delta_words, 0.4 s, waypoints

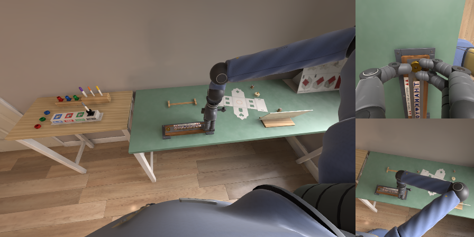R 178 669 476, 0 100 -1, 1 -1 -100, 11, tips 0 -18 157, 15 19 159, -15 13 158. Base. Camera 1498, 0 78 62, 100 0 0

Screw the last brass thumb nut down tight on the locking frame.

R right 1 up 1 near 1 cw 22 open 7t500497501i500503500m500502501
